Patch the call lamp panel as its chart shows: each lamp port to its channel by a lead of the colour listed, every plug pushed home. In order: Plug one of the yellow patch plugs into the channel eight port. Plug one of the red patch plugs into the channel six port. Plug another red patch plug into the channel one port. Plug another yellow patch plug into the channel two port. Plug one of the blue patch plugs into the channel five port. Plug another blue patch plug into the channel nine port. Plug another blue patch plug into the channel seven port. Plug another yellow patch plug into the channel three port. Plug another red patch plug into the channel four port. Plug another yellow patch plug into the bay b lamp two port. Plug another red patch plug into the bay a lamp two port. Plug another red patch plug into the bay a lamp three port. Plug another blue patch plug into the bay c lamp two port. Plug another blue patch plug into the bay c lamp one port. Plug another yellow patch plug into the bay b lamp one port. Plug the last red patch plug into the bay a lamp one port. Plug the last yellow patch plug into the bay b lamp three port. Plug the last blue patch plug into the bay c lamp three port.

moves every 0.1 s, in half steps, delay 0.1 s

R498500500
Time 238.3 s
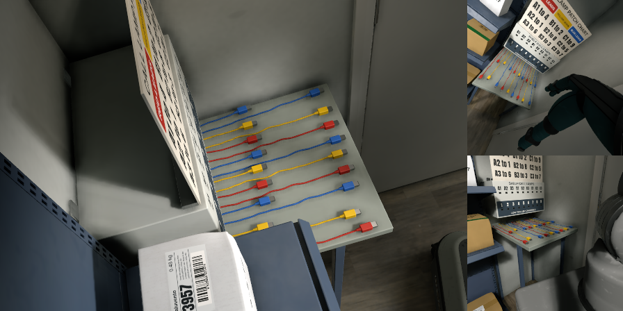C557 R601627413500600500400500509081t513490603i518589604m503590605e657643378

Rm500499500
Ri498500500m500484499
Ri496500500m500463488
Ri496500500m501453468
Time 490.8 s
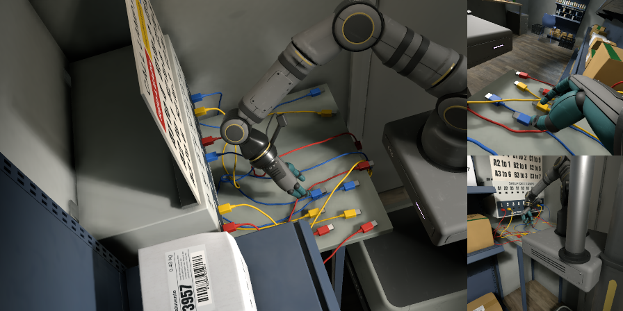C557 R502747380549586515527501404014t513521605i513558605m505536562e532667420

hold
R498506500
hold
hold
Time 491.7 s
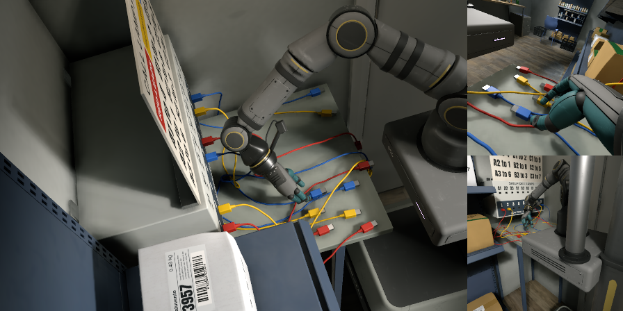C557 R502752380548586515529500404014t513521605i513558605m505536562e531670420

R520538507t500505500i500495500
R518530505t500505500i500495500
R512518503t500505500i500494500
R506510502t500505500i500494500
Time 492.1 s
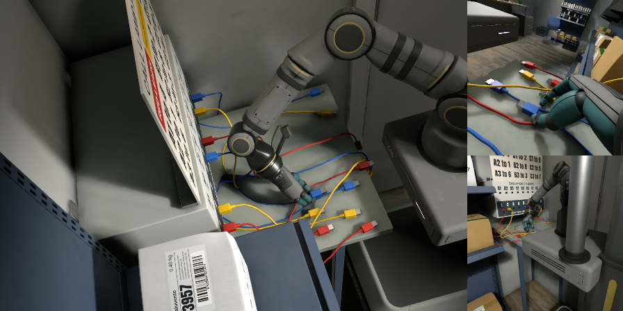C557 R505758380548586516531500405008t513524605i513554606m505536562e530672420

Rt500503500i501494500
Rt500504498i501495498
Rt501511497i502489496m500500498
Rt501517495i502483494m500500497
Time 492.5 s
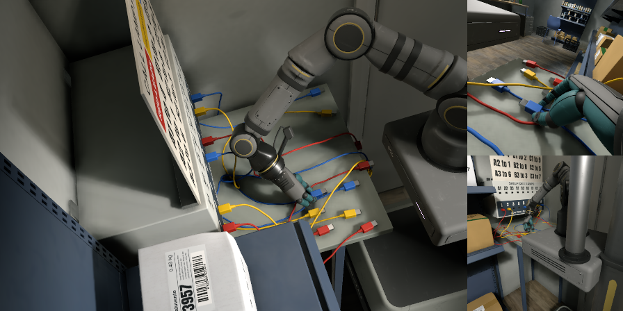C557 R506759380548586516531500405005t513526605i513551606m505536562e530672421

hold
Rm500500497
R500498500i503484494m500500497
R500492500
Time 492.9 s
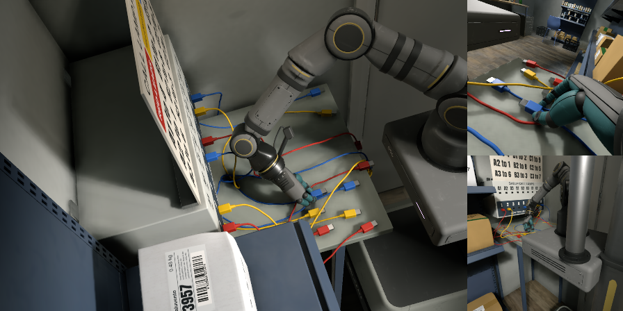C557 R506759381548586516531500405003t513527605i513550606m505537559e530672421

R500484502m500500497
R500470502506504500500
R498458504512510499500
R498446506524520498500m500500498
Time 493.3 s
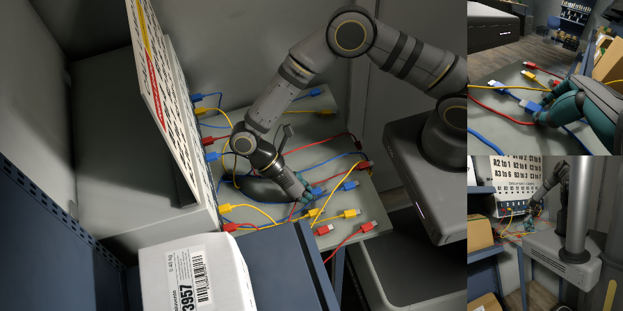C557 R506756381548586516530501405004t512527605i513550606m506537555e531671421

R499440508534530500500
R499440512546542499500
R499442514552550499500m500501499
R497442518554556500500
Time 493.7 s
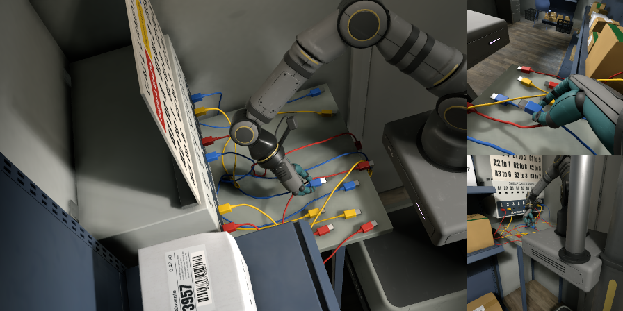C557 R506747382552582524514519403004t512527605i513550606m506537554e535662418

R497442518554558502500
R497442520552560505500
R497442520551562507500
R497444522547564509500
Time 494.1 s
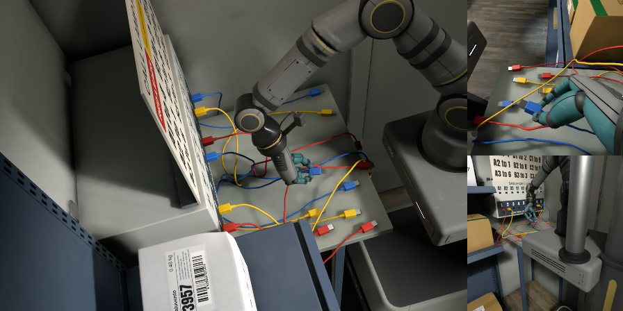C557 R506738386559575529484547413004t512527605i513550606m506538553e542650412

R496444524545566511500
R490450527543568513500
R484458533541570515500
R476468538539570517500
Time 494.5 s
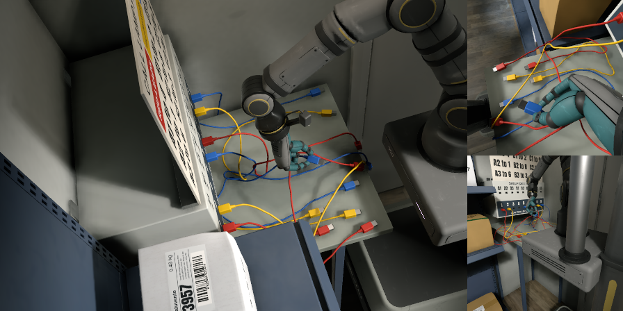C557 R505730389565572525454563438004t511527605i514550606m506538553e551642406

R469476542535570520500
R465480546533570522500
R463484549530572524500t504516495
R461486551528572526500
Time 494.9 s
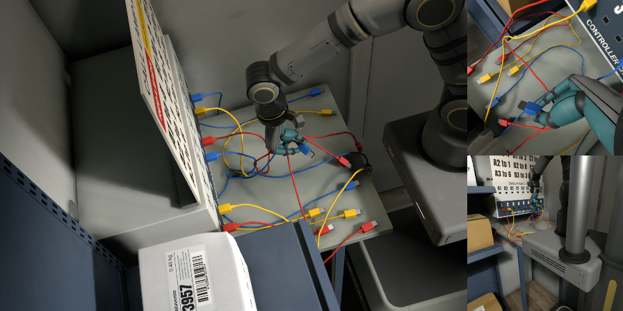C557 R501726395565575514430566474004t511527605i514550606m506538553e557638402

R461488551524572531500
R461488551522572533500
R463486550520570535500
R463486549516570535500
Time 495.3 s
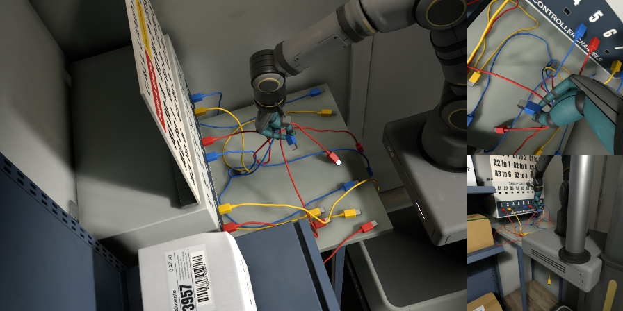C557 R494724403555583501417555513004t512527605i514550606m506538553e561637400

R463486549514570537500
R463488547511570541500
R465488544509568544500
R463490541507568546500
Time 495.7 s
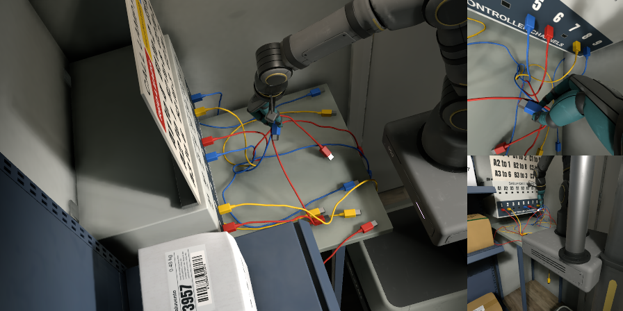C557 R488723410535593490420536548004t512527605i514550606m506538553e564635399

R458490535503566548500
R454494527501566550500
R451496521499564552500
R451496517495562552500
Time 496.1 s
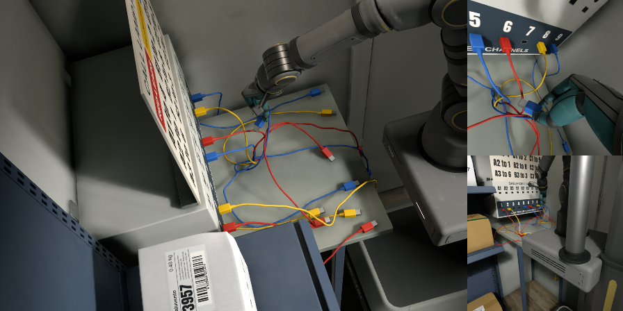C557 R481722415506599484436516575004t513527605i514550606m506538553e566635397

R451498515494560555500
R449498513492556555500
R447502511492550555500
R442506506491542547500t501516495e464512496
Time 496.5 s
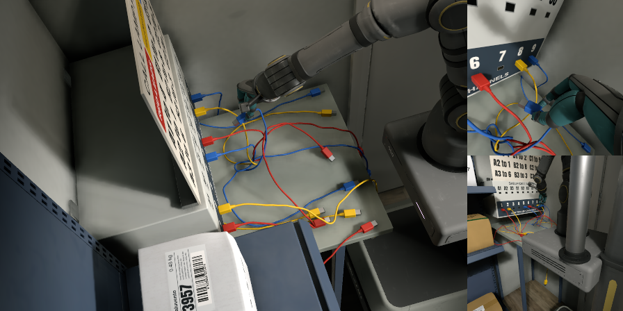C557 R472721418473595485460503592004t513527605i514550606m506538553e564635396

R440510500492532537500
R438514496494520524500
R441516492
R451514491
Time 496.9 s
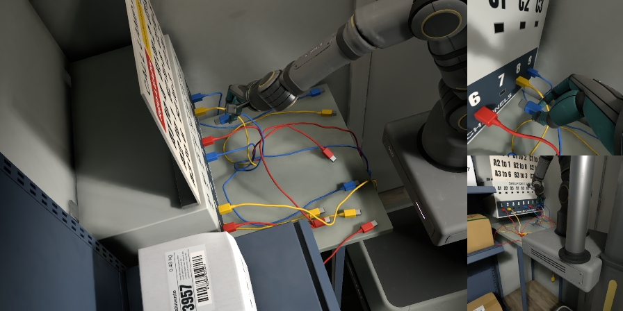C557 R462723418453587487475501597004t513527605i513550606m506538553e558637395

R464510494500502504500
R478506497
hold
hold
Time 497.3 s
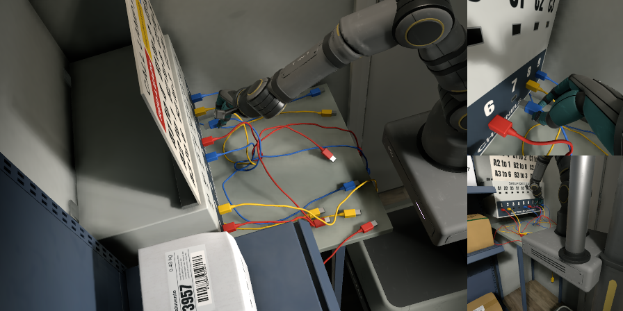C557 R457724417451586488476500597004t513527605i513550606m506538553e552640395

hold
hold
hold
hold
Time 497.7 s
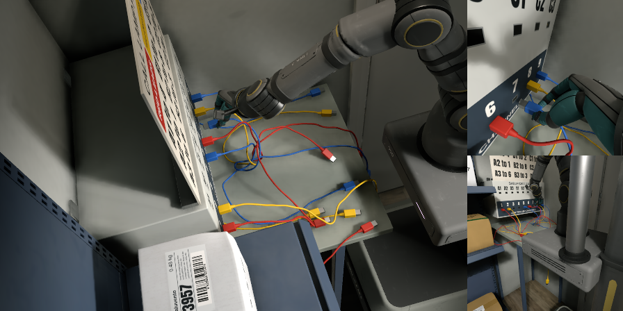C557 R456724417451586488476500597004t513527605i513550606m506538553e552640395

hold
hold
R496500500494504500500
R492498501490506503500
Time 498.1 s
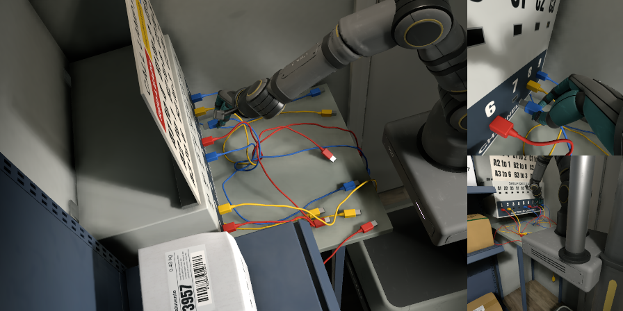C557 R456724417451586488476500597004t513527605i513550606m506538553e552640395

R490498501490506503500
R488500501
R488500499
R486500499
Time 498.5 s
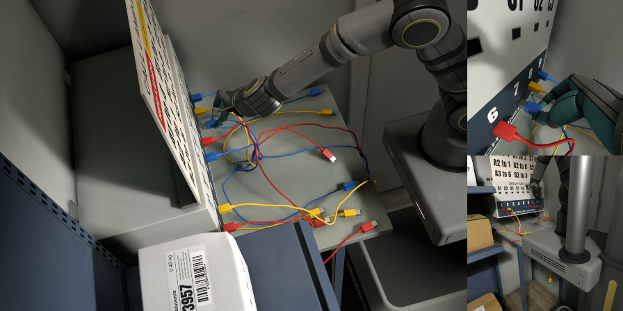C557 R455724417450585485479505598004t512527605i513550606m506538553e551641396

R486498497
R488500497
R488500497
R488500497
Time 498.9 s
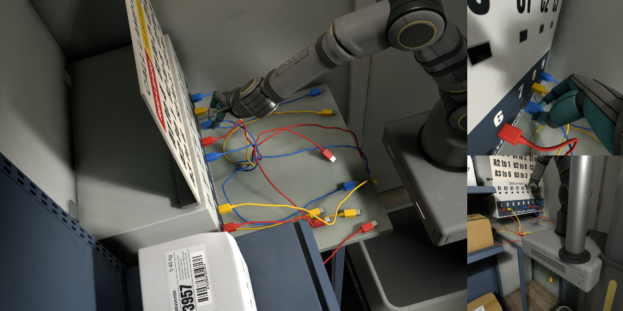C557 R453724416450585485479505598004t512527605i513550606m506538553e550642396

hold
R492500499
hold
hold
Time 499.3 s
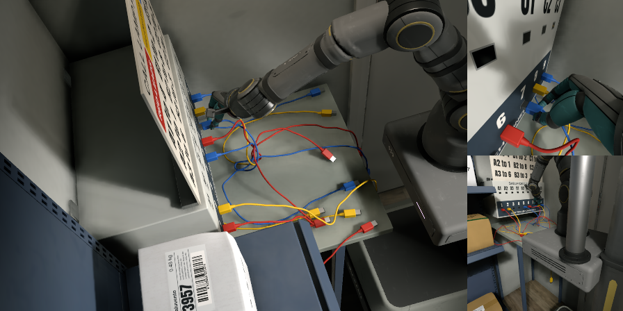C557 R452724416450585485479505598004t511527605i513550606m506538553e549642396

hold
hold
hold
hold
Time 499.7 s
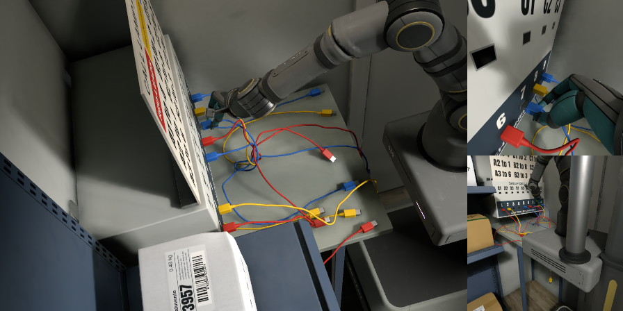C557 R452724416450585485479505598004t511527605i513550606m506538553e549642396

R494500496t505525489i505475488
R494500494t507537480i507465478
R491500491t508539477i509462475
R489500489i509462474
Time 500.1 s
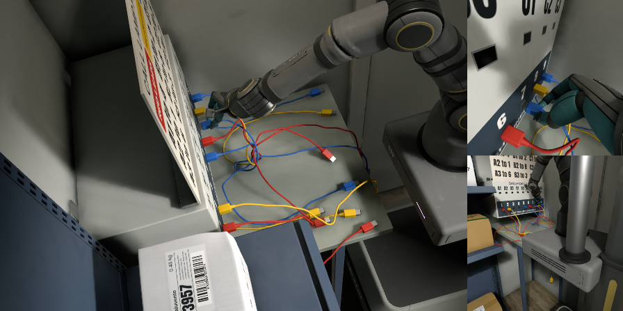C557 R452724416450585485480505598003t510529604i513550606m506538553e549642396

R487500485
R485502483
R481502483
R479502481
